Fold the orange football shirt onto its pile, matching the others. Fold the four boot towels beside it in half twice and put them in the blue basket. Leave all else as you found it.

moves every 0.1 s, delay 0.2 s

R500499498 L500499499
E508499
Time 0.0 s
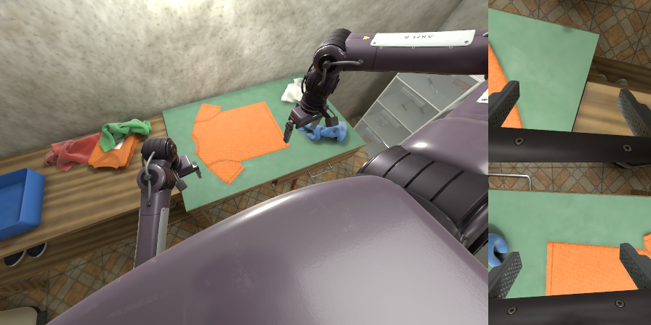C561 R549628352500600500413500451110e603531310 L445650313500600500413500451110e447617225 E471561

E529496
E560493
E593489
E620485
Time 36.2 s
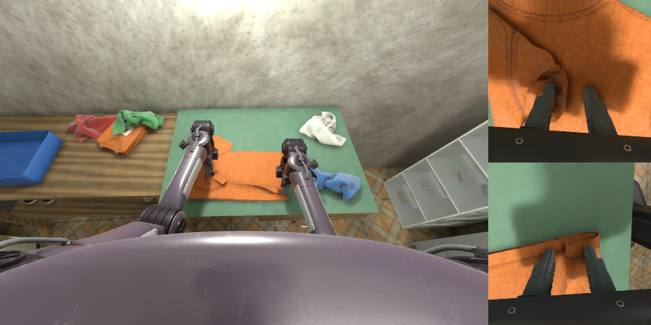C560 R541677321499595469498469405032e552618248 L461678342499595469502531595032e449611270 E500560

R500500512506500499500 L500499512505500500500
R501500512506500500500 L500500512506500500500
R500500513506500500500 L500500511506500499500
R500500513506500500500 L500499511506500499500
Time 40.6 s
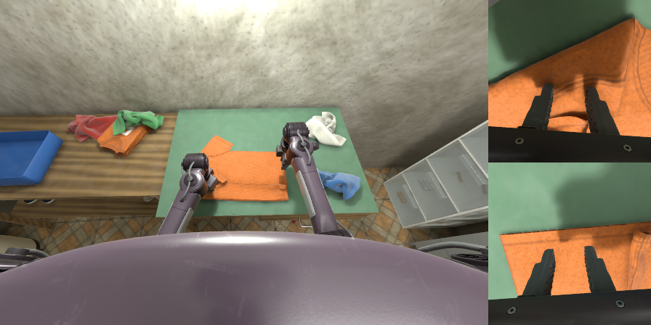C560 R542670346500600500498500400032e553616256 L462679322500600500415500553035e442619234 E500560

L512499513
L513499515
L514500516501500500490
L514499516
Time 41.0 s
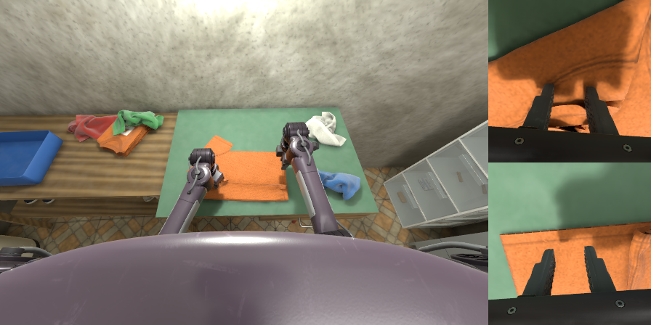C560 R542670346500600500498500400032e553616256 L468679329500600500415500553025e444619241 E500560

L513499516500500500510
L512499517
L511499517
L509499516
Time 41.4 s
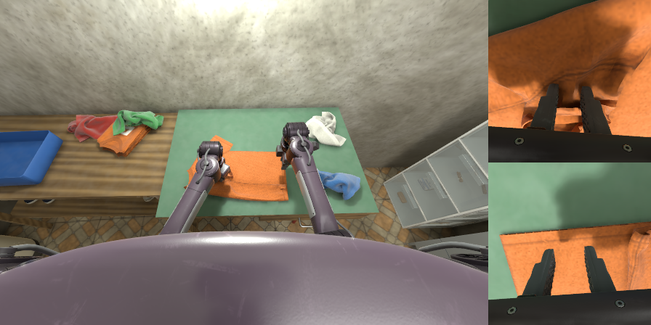C560 R542670346500600500498500400032e553617256 L473679337499600500415500553024e448618250 E500560

L507499516
L505499515
L503499515
L500498514501503500500
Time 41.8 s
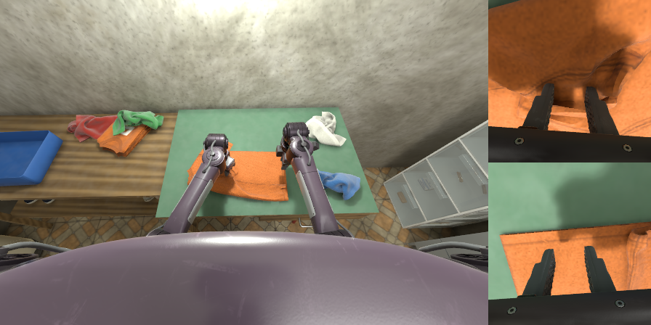C560 R542670346500600500498500400032e553617256 L476679343499600500415500553034e451616257 E500560

L498497512501506500500
L497495511500507500500
L498492511500507500500
L498490510500507500500
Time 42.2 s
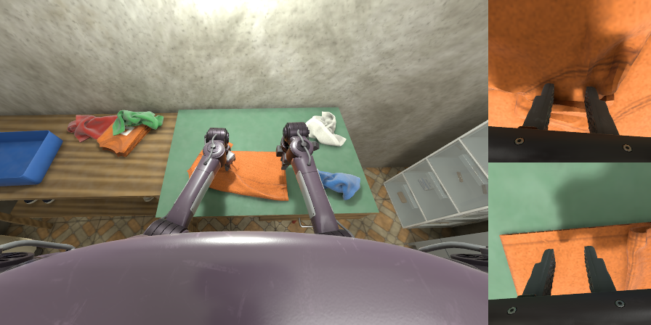C560 R542670346500600500498500400032e553617256 L475678349499600500419499559034e452614262 E500560

L498490509500507500500
L498489508500507500500
L498489506500506500500
L498491505500505500500
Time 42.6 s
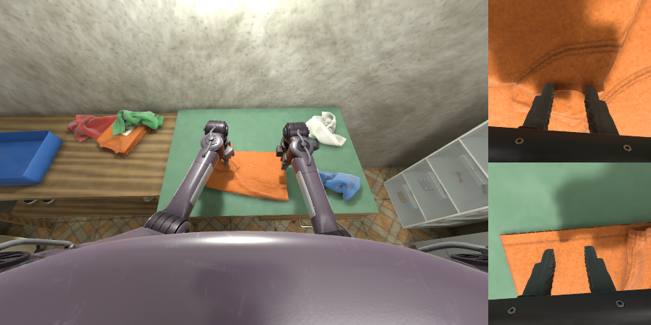C560 R542670346500600500498500400032e553617256 L475673354499600500427499568034e452612266 E500560

L498492504501504499500
L499495502501503499500
L500498500500501500500
hold
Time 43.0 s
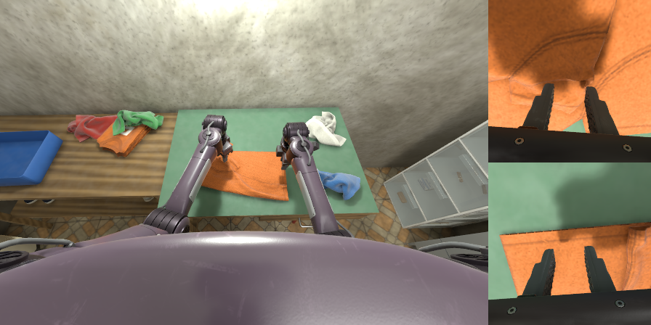C560 R542670346500600500498500400032e553617256 L474671356500600501431500572034e452612267 E500560

hold
L493496498500504500500
L487493497500507500500
L482492495500509500500
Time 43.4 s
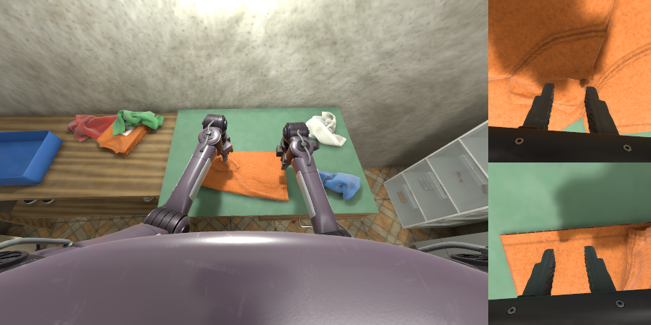C560 R542670346500600500498500400032e553617256 L473670356500600500433500574034e451612267 E500560

L479491494500511500500
L476491493500513500500
L474490493500514500500
L472491492500514500500
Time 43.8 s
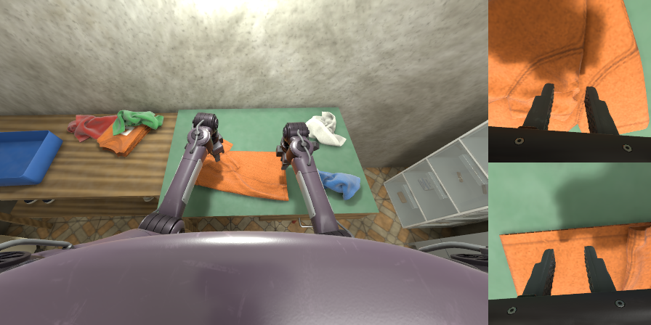C560 R542670346500600500498500400032e553617256 L464666354500600501446500584034e448614264 E500560

L470492492500514500500
L469495490499515500500
L468496489500514500500
L467497488500513500500
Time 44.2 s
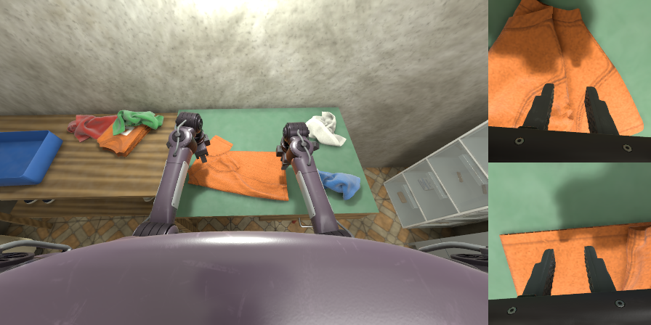C560 R542670346500600500498500400032e553617256 L450663350500600500468500595034e445615260 E500560

L466497487500513501500
L467497486500512501500
L468497486500510500500
L471499486500510500500
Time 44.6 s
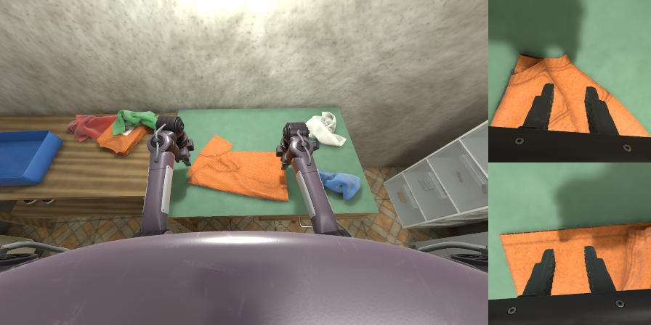C560 R542670346500600500498500400032e553617256 L437662345500600500485500599034e444617255 E500560

L473499487500509500500
L476499488500508500500
L480499490500507500500
L489499494
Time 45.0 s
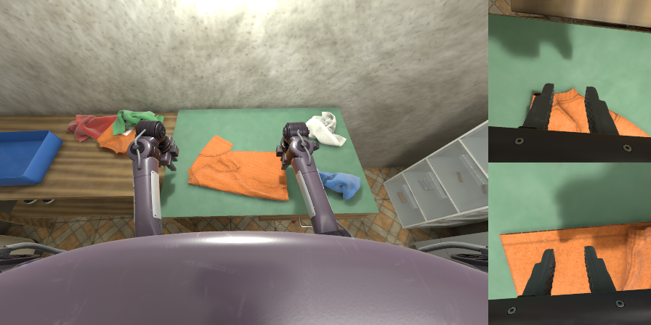C560 R542670346500600500498500400032e553617256 L423662339500600500500500600034e444617252 E500560

hold
hold
L501499499
hold
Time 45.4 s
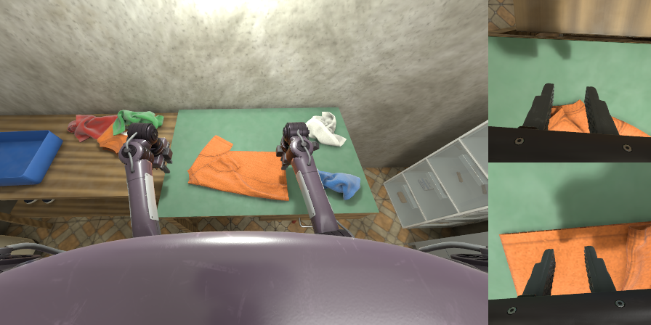C560 R542670346500600500498500400032e553616256 L421662338500600500502500600034e444618252 E500560

hold
L506499502500503500503
L511499505500505500500
L515500507500506501500
L518500508500507501500
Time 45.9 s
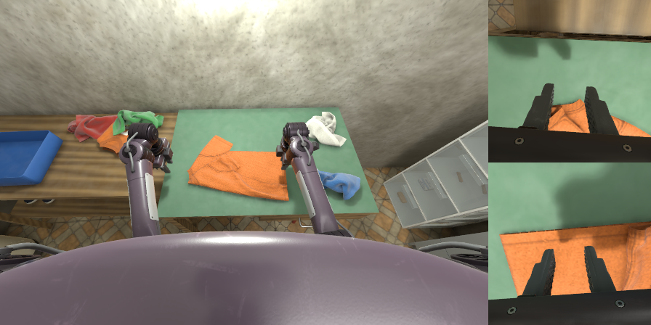C560 R542670346500600500498500400032e553617256 L424662340500600500506500600034e444617253 E500560

L519501509500508500503
L520501509500509500500
L522501510500510500500
L523502510500510500500
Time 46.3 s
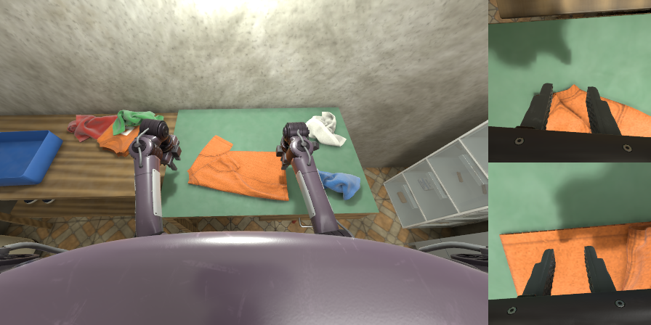C560 R542670346500600500498500400032e553617256 L431663343500600500516500599037e444617255 E500560

L524503510500510499500
L525503510501511499500
L525503509501511500500
L525504509500511500500
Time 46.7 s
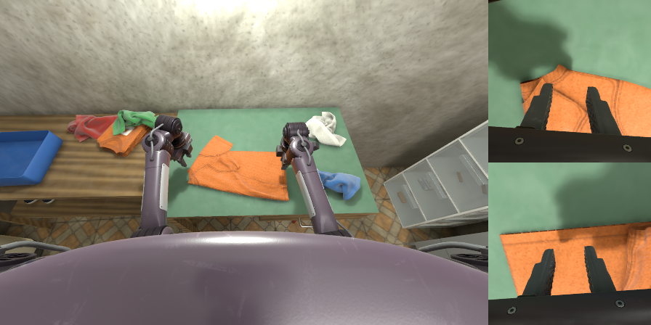C560 R542670346500600500498500400032e553617256 L441664348500600500531500595037e445615260 E500560

L525505509500511500500
L526504509500511500500
L527505508500511500500
L528505508501511500500
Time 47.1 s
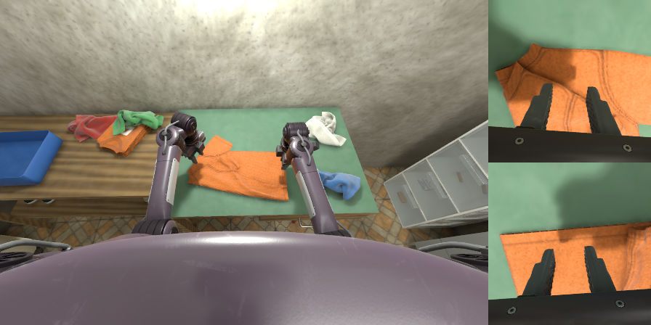C560 R542670346500600500498500400032e553617256 L453667353499600500549501587037e446614264 E500560

L528507507501510500500
L527508506500510500500
L522508505500509499500
L516509504500508499500
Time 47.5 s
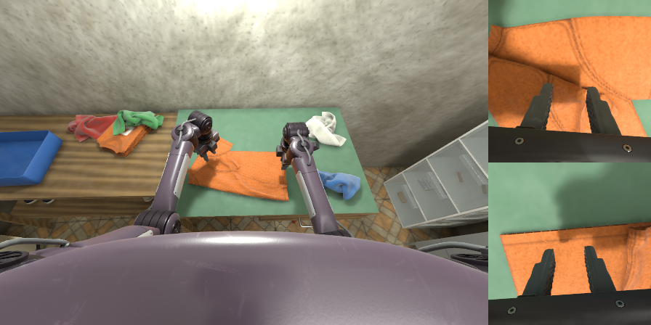C560 R542670346500600500498500400032e553617256 L464670356499600500561500579037e447611270 E500560

L509511502500506500500
L504513501501504500500
L501514500
L500513499
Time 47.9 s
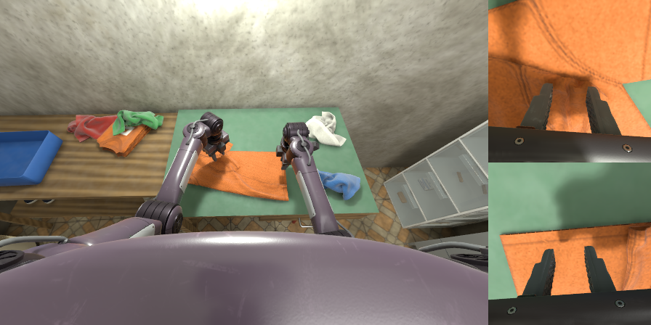C560 R542670346500600500498500400032e553617256 L471675358499600500570500572037e447609273 E500560

L500508499500500500497
Le502499501
hold
L500499499500500500490
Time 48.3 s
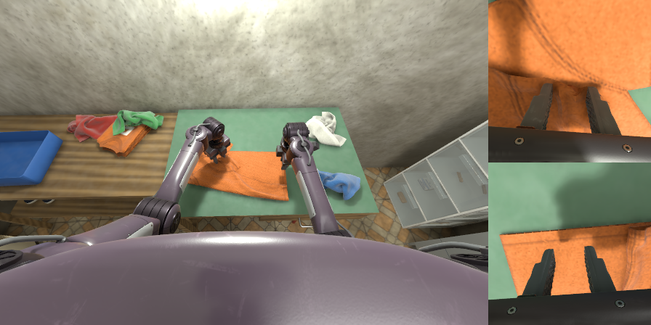C560 R542670346500600500498500400032e553617256 L471679358499600500570500571037e447609274 E500560

hold
hold
L500499499500499500503
L500499499500500500496
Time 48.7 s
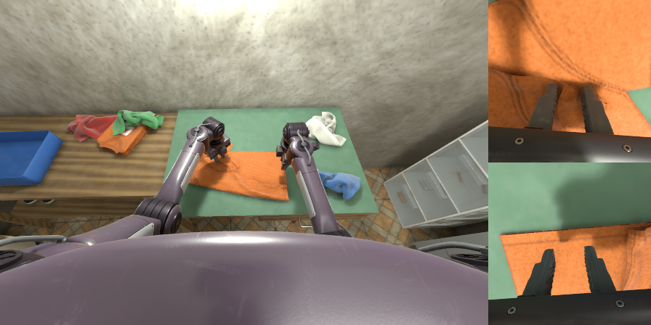C560 R542670346500600500498500400032e553617256 L471679359499600500570500571027e447609274 E500560

hold
hold
hold
hold
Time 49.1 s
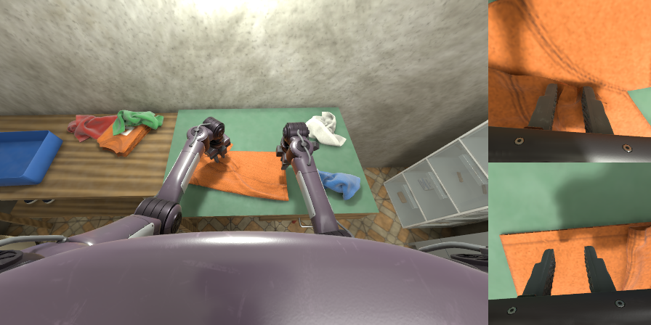C560 R542670346500600500498500400032e553617256 L471679359499600500570501571027e447609274 E500560

hold
hold
hold
L500500498501500500493
hold
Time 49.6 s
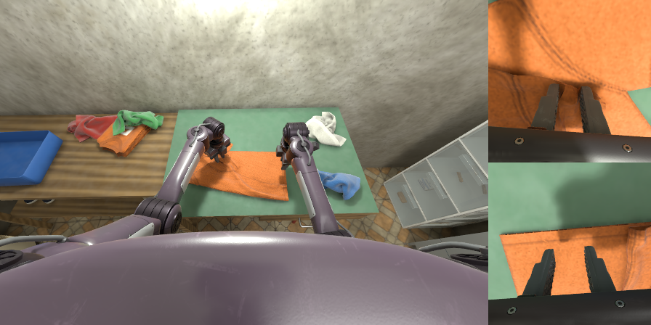C560 R542670346500600500498500400032e553617256 L471679359499600500570501571023e447609274 E500560

L499499499
hold
hold
L500500499500500500495
hold
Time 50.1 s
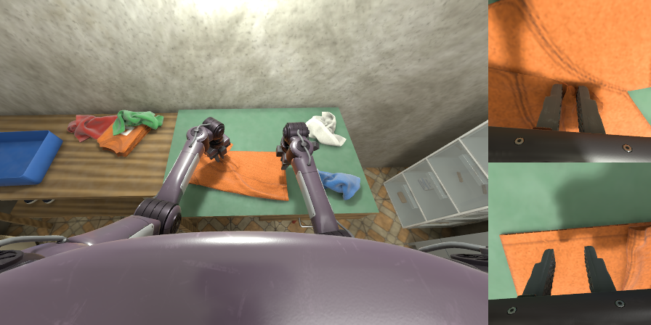C560 R542670346500600500498500400032e553617256 L470679359499600501570500571016e447609273 E500560

hold
L500499499500500500496
hold
hold
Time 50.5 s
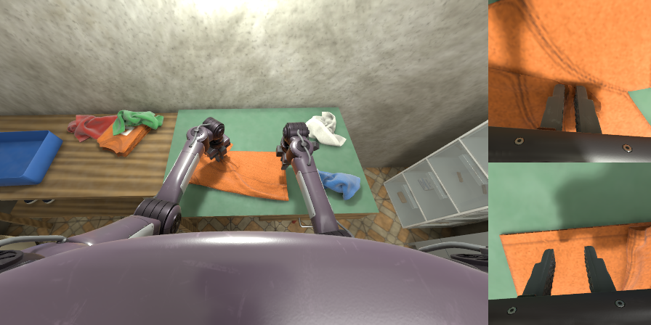C560 R542670346500600500498500400032e553617256 L471679359499600501570500571006e447609273 E500560

L500499499500500499495
hold
L500500499500500500500
hold
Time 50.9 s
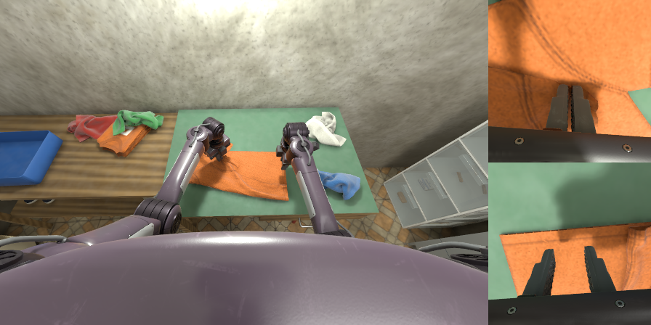C560 R542670346500600500498500400032e553617256 L470679359500600500570500572004e447609273 E500560

hold
hold
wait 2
L499494496
L497489493
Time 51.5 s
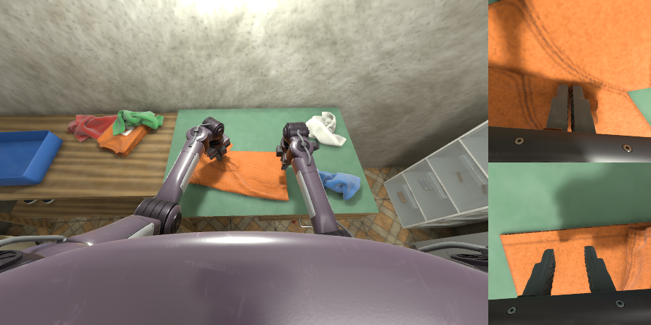C560 R542670346500600500498500400032e553617256 L470679358500600500570500572004e447609273 E500560

L495486491
L494485491
L493485489
L493484487499499500500
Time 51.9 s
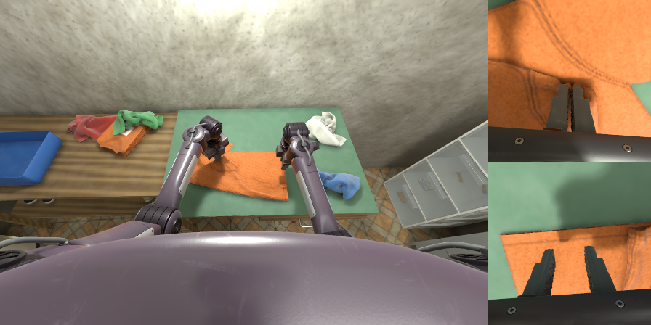C560 R542670346500600500498500400032e553617256 L469674356500600501570500572004e447612269 E500560

L492485486
L492486484500498500500
L492486482500497500500
L491486480499496501500
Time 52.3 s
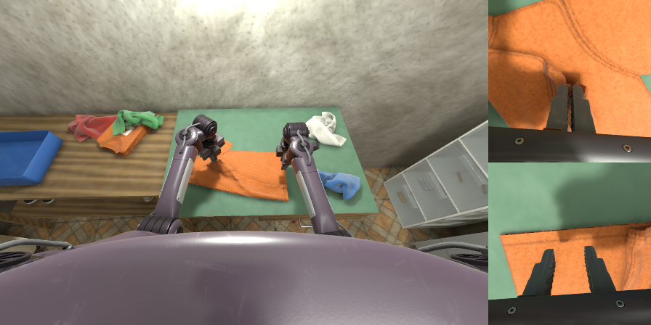C560 R542670346500600500498500400032e553617256 L465667350500600500568499573004e448614262 E500560

L491487478499496501500
L491488476500496500500
L491489475500496500500
L491491474499496500500
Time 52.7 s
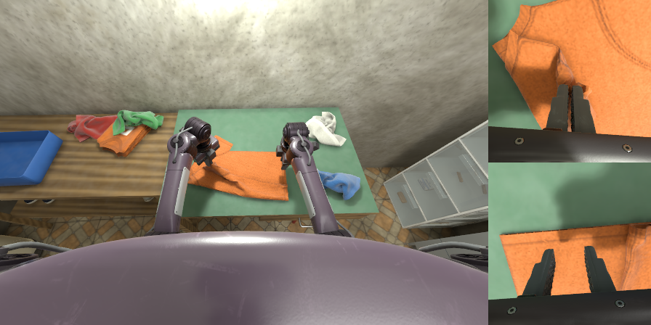C560 R542670346500600500498500400032e553617256 L461662341500600500564500577004e451617253 E500560

L491494474499495500500
L491496475500495500500
L491497474500496500500
L491498474500497500500
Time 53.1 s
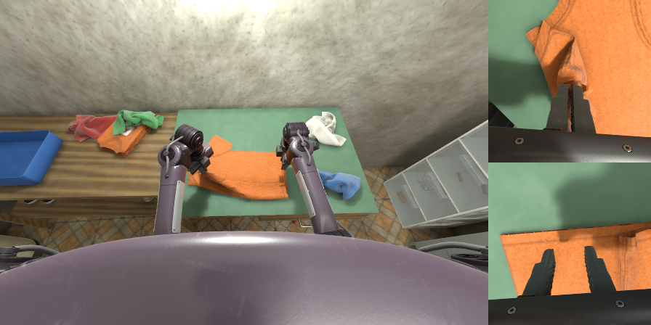C560 R542670346500600500498500400032e553616256 L457659328500600500558500582004e453618242 E500560

L492499474500497501500
L493499475499497501500
L493499476499498500500
L495500477500498500500
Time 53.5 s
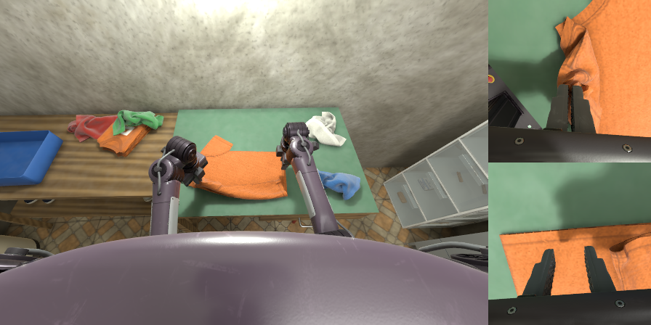C560 R542670346500600500498500400032e553617256 L454658317500600500554500584004e454618232 E500560

L496502478
L497504480
L497506481
L498507483
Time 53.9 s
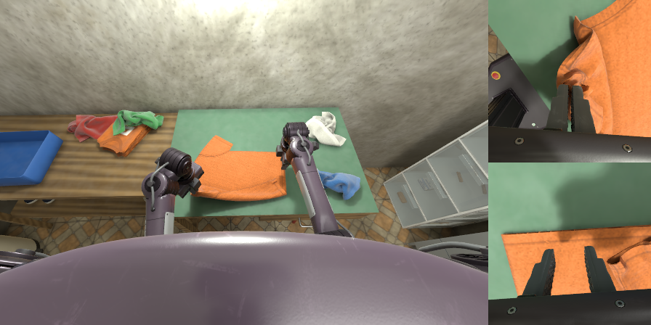C560 R542670346500600500498500400032e553616257 L452660308500600500553500585004e454617222 E500560

L498506485
L499505487
L499503492
L500501497
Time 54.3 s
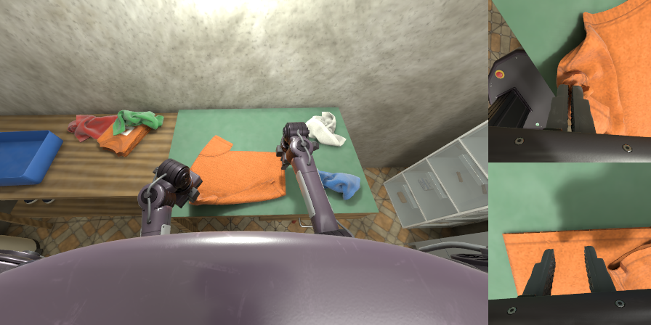C560 R542670347500600500498500400032e553617257 L451662303500600500553500585004e453615215 E500560

hold
hold
hold
R496499495501498500504
R491499490501495500500
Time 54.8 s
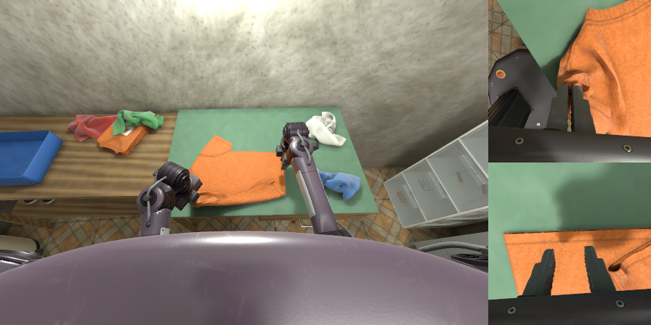C560 R542670346500600500498500400032e553616257 L451663302500600500553500585004e452615215 E500560

R488500486500493500500
R487500485500493500500
R487501485500492500500
R487500485500491500500
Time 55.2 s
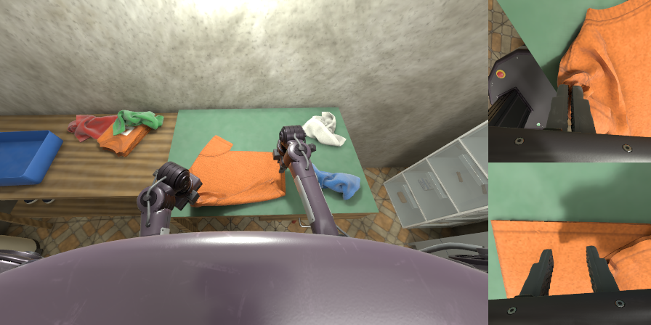C560 R537670342500600501507500400036e553618252 L451663302500600500553500585004e452615215 E500560

R488501485500490500500
R488501487500490500500
R490502489500490500500
R491502490500490500500
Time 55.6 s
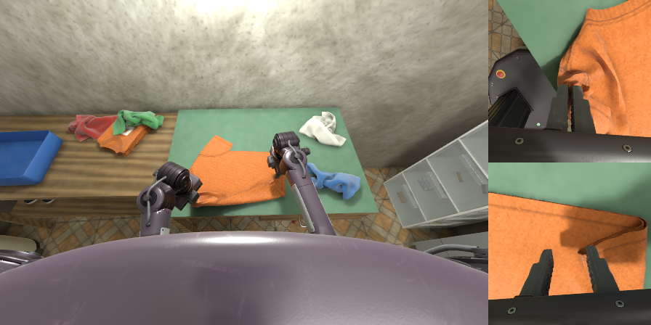C560 R531671336500600501522501402036e553618247 L451663303500600500553500585004e452615215 E500560

R493503491500490501500
R495504494500491501500
R496508496500495500500
R497513496
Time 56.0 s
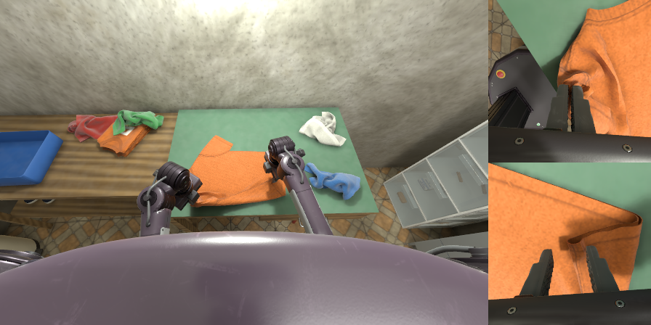C560 R528672332500600501536501407036e553619245 L451663303500600500553500585004e453615215 E500560

R499515497
R499515498
R499509499
R500502499
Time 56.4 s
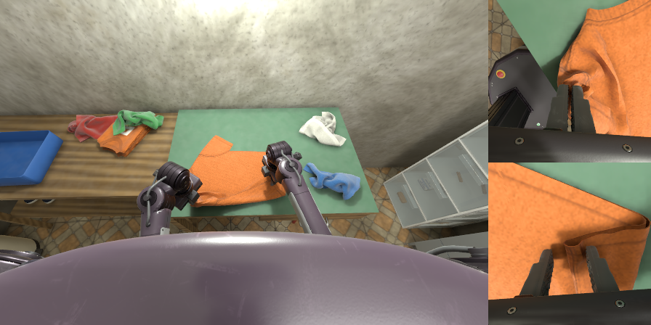C560 R527679331500600500537500407036e553619244 L451663303500600500553500585004e452615215 E500560

hold
R500499499500500500494
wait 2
R500500499
hold
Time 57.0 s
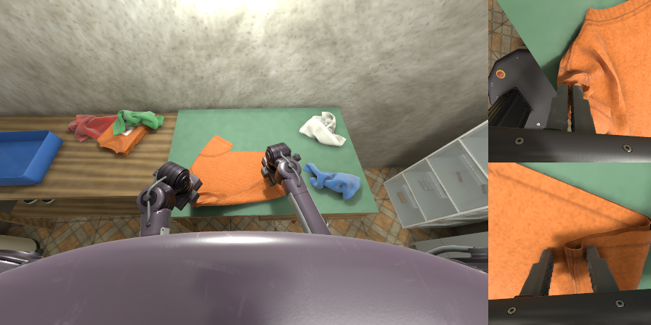C560 R527679331500600500537500407031e553619244 L451663303500600500553500585004e452615215 E500560

hold
R500499499500500500494
hold
hold
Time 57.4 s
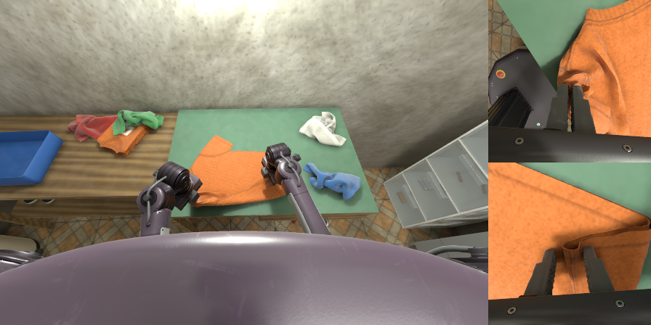C560 R527679331500600500537500407025e553619244 L451663303500600500553500585004e452615215 E500560

R500500499500500500494
hold
R500499500500500500492
hold
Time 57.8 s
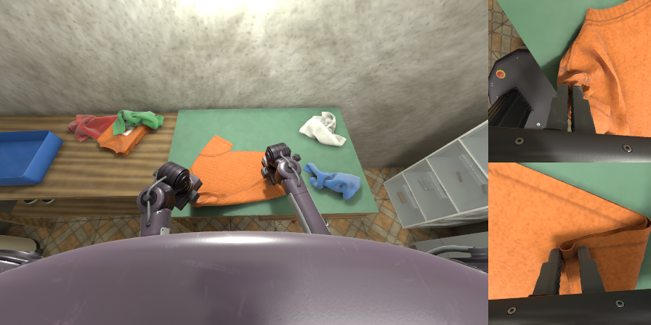C560 R527679331500600500537500407019e553619244 L451663303500600500553500585004e452615215 E500560

hold
hold
R501500499500500500497
hold
hold
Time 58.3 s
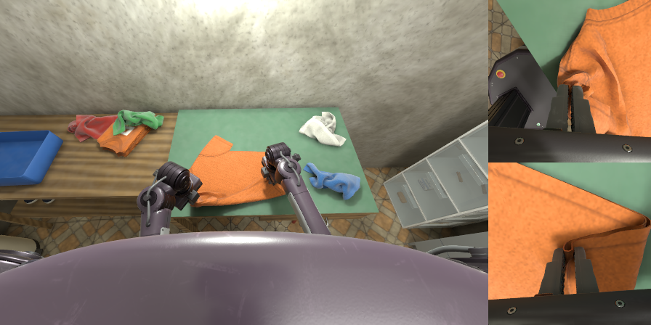C560 R527679331500600500537500407006e553619245 L451663303500600500553500585004e453615215 E500560

R500499499501500500495
hold
R500500499500500500500
hold
